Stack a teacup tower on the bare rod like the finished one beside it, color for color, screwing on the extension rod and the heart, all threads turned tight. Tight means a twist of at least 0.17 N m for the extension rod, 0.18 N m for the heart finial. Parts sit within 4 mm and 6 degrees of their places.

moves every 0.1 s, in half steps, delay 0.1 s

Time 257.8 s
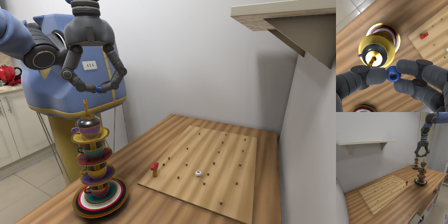C521 R450529367501600500593499537010t500482658i515515660m485513660e347437327

R473498492e469502504
hold
hold
hold
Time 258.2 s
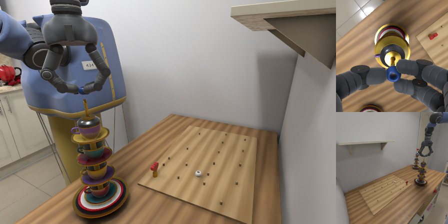C521 R445529365500600500593500537010t500482658i515515660m485513660e344437328

hold
hold
R498496503
hold
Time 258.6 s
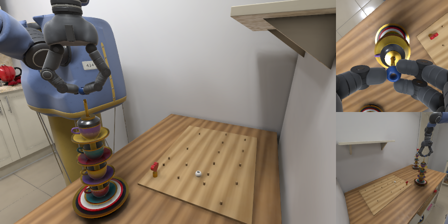C521 R445529365500600500593500537010t500482658i515515660m485513660e343437328

Rt500504499i500494497m500497499
hold
hold
R499504502e493502499
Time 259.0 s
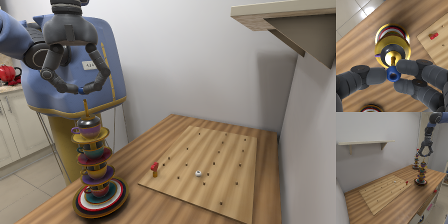C521 R445529365500600500593500537010t500482658i515515660m485513660e343437328

R499512502e490498503
R500512503e492496504
R500510503e493498502
R500510503e494502498
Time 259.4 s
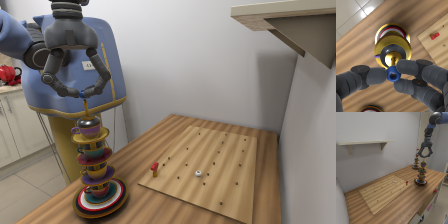C521 R445532365500600500593500537010t500482659i515515660m485513660e343434329

R499512504
R498522503
R499532502
R500536503
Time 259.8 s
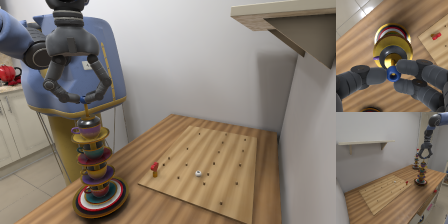C521 R445537365500600500593500537010t500482658i515515660m485513660e344436328

R499536504
R500528503t500503499e497518490
R500516503t500502499m500498499e497512495
R499506504e492508497
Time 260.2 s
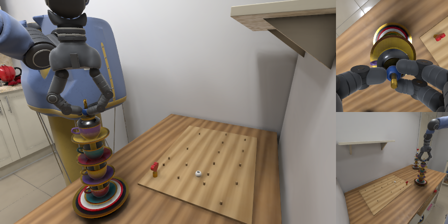C521 R445544365500600500593500537010t500482659i515515660m485513660e345439327

Ri500496497
Rt500501500i500499500m500499500
Rt500499500i500501500m500501500
R500496503t500498500i500503500m500502500
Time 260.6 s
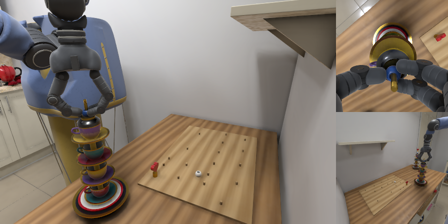C521 R445544365500600500593500537011t500481659i515515660m485514660e345439327

Rt500497500i500504500m500504500
Rt500496500i500505500m500505500
Rt500491500i500510500m500512500
Rt500494500i500508500m500510500
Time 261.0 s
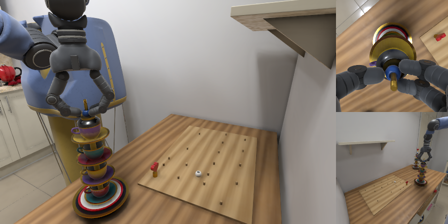C521 R445544365500600500593500537022t500476659i515521660m485520660e345439327

hold
hold
hold
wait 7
R500474503
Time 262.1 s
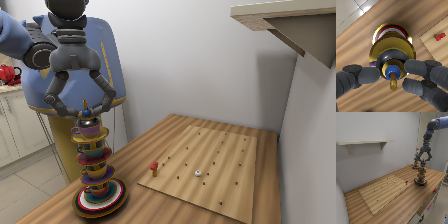C521 R445544365500600500593500537032t500472659i515527660m485527660e345439327

R503448502500498500500
R521430499500486500500
R542430498500474500500t500499500i500501500m500501500e524458518
R568462500500468500500e553458516
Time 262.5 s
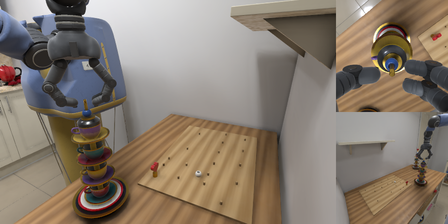C521 R448533364500600500590500544032t500472659i515527660m485527660e347432330

R582500506500464500500e577474509
R580530512500464500500e580490502
R568542517498464499500
R557548522498462499500
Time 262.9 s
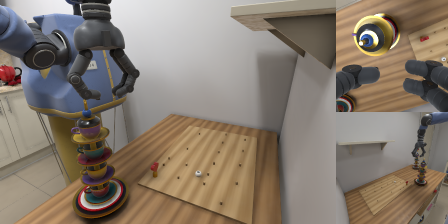C521 R465535365499600501576500566034t500471659i515528660m485528660e365427332

R553550523500462497500
R549552525500462497500
R546552526500462497500e560514498
R544550524501462498500e556512500
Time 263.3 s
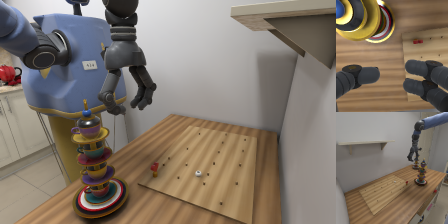C521 R476546370499600500554500584034t500471659i515528660m485528660e381428332

R543550523501464498500e557520499
R540552524500464497500e558548484
R540550524500464497500e556556480
R538550522500464497500e555538492
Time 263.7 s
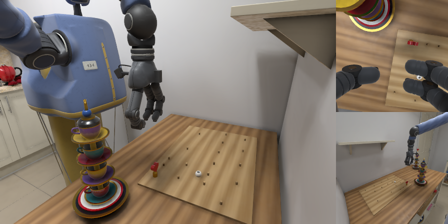C521 R486557374499600501528500596034t500471659i515528660m485528660e394435331

R540550524500462500500
R539550525500462500500
R540550524500464497500e552544495
R540550521500464497500e548560487
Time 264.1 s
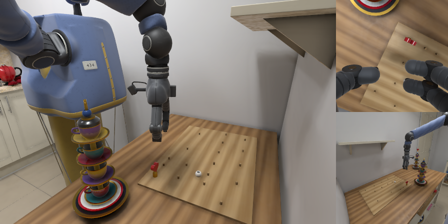C521 R495569379499600501500499600034t500471659i515528660m485528660e408441332

R540554521501462498500
R542554520501462498500
R544552522498464499500
R546554523498464499500
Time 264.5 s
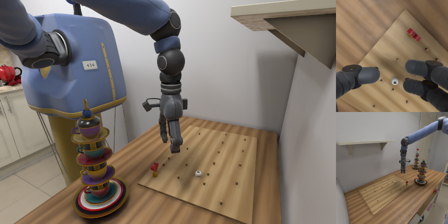C521 R504581383499600501472499596034t500471659i515528660m485528660e421449334

R548556523500464497500e561530520
R551558522500464497500e561530522
R554560522500462497500e564536525
R556562523500464497500e567540527
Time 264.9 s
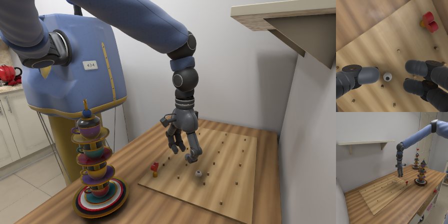C521 R515594387499600501447499585034t500471659i515528660m485528660e435455339

R556560523498468499500
R547550521500474500500
R532536517501482498500
R514518511500492497500
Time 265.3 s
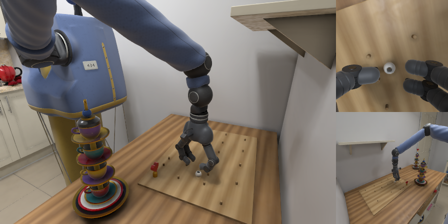C521 R526607392498600501429498571034t500471659i515528660m485528660e447462345

hold
hold
hold
R500514500
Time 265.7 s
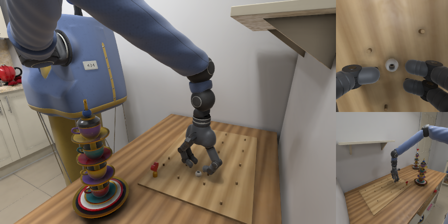C521 R527609392499600501428499569034t500471659i515528660m485528660e448463345

R501530498
R500532500
R499522502500500497500e502532491
R498516503e495540483
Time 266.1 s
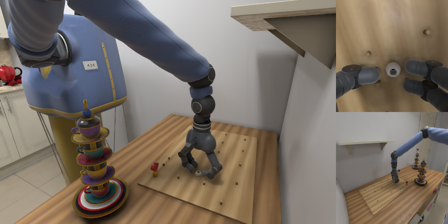C521 R527614392499600501428499570034t500471659i515528660m485528660e449468344

R499512502e495540484
R500504503500500500500
R500500503
hold
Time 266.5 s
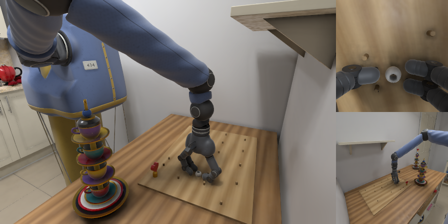C521 R527617392500600501428500569034t500471659i515528660m485528660e448472342

Rt500505500i500495500m500496500
Rm500495500
Rt500505500i500494500m500495500
Rt500503500i500494500m500495500
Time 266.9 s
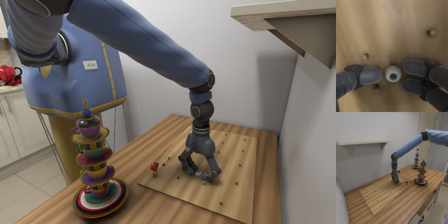C521 R527617392500600501428500570026t500475659i515524660m485524660e448472342

Rt500502500i500494500m500495500
Rt500502500i500494500m500495500
Rt500503500i500494500m500495500
Rt500504500i500494500m500495500
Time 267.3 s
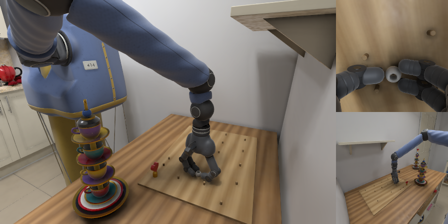C521 R527617392500600501428500570017t500478659i515517661m485518660e448472342

Rt500504500i500494500m500495500
Rt500500499i500499499m500500499
Rt500501498i500499498m500499499
Rt500503497i500498497m500498498
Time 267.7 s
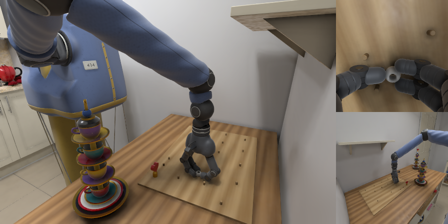C521 R527617392500600501428500570012t500480659i515513661m485516660e448472342

Rt500505497i500497498m500497498
hold
Rt500504499i500497500m500496499
Ri500497499
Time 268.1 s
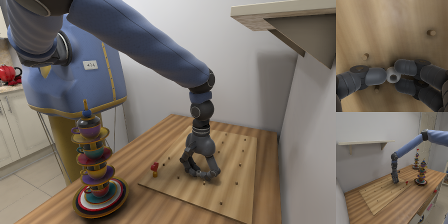C521 R527617392500600501428500570010t500481657i515512659m485515660e448472342

Rm500495498
R499496502i500497499
R499488502
R500478503
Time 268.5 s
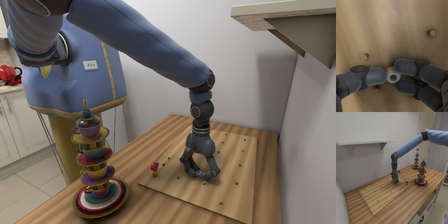C521 R527616392500600501428500570010t500481658i515512660m485515660e448472342

R500472503
R498470503
R494462501
R490448500
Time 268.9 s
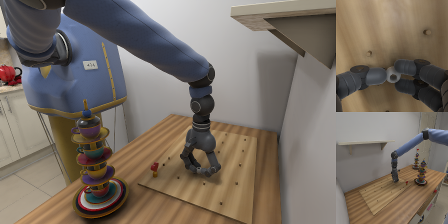C521 R527611392500600501428500570010t500481658i515512660m485515660e446468342

R475430493e466456491
R455420486
R441416484
R434418484
